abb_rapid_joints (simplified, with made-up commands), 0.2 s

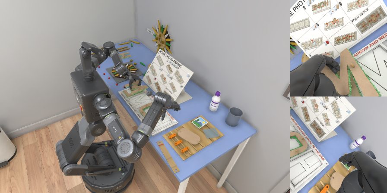R joints 107 96 -75 120 100 -79 6, 353 -400 207, 0 0 -100, 94 34 -1, 96, tips 15 -12 123, 21 106 124, 4 106 125, -13 107 122, -28 104 102. L joints 102 33 -94 135 60 -95 103, 375 74 91, -1 0 -100, -100 -5 1, 63, tips 15 -5 125, 22 -85 126, 8 -83 125, -10 -43 56, -22 -42 51. Torso joints 274. Base. Camera -195 -1038 1068, 39 65 -66, 86 -51 0
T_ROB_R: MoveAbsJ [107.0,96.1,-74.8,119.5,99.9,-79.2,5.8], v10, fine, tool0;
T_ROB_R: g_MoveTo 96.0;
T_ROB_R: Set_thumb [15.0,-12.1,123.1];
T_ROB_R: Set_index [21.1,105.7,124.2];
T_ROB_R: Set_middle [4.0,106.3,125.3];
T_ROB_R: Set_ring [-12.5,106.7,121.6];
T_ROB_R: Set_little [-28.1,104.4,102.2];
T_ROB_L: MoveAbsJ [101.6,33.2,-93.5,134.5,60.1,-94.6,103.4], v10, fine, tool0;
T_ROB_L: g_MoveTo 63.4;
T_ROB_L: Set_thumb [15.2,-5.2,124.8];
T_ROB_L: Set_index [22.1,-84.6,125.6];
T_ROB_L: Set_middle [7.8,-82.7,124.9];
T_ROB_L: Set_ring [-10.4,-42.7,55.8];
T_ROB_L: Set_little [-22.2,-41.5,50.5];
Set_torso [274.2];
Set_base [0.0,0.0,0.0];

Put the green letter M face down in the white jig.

T_ROB_R: MoveAbsJ [107.1,96.0,-74.7,119.5,99.9,-79.3,5.9], v10, fine, tool0;
T_ROB_R: Set_thumb [14.9,-12.0,123.1];
T_ROB_R: Set_ring [-12.6,106.7,121.6];
T_ROB_L: MoveAbsJ [100.7,22.5,-92.7,130.4,60.6,-97.6,107.9], v300, fine, tool0;
T_ROB_L: g_MoveTo 48.5;
T_ROB_L: Set_thumb [16.1,-20.0,124.7];
T_ROB_L: Set_index [23.4,-78.3,124.7];
T_ROB_L: Set_middle [6.5,-75.2,123.4];
T_ROB_L: Set_ring [-10.6,-42.9,55.6];
T_ROB_L: Set_little [-21.7,-41.5,50.9];
Set_base [0.1,0.1,0.0];
